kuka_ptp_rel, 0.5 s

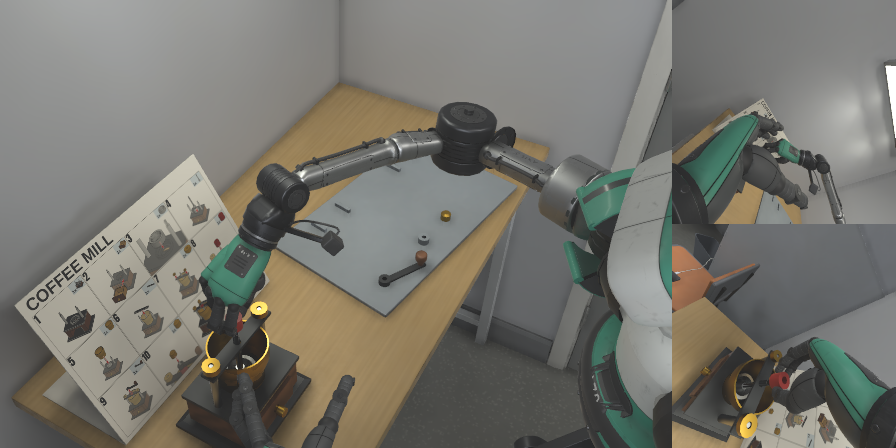R joints 94 50 -81 87 95 -57 -30, 609 -173 231, 21 -9 -97, 48 88 2, 18, tips 15 29 124, 24 63 125, 7 62 125, -10 43 56, -22 42 51. L joints 27 23 -5 121 79 -50 71, 499 56 395, -4 -98 17, -99 6 12, 96, tips 15 12 123, 21 -106 124, 4 -106 125, -13 -107 122, -28 -104 102. Torso joints 249. Base. Camera 448 534 1096, 1 -73 -69, -100 -1 0

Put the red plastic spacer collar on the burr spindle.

R: PTP_REL {A1 -1.27, A2 0.10, A3 -0.20, A4 0.18, A5 -0.65, A6 1.20, A7 -0.15}
R: GRIP(3.3)
L: PTP_REL {A1 0.01, A2 -0.01, A3 0.00, A4 -0.05, A5 0.02, A6 0.00, A7 -0.03}
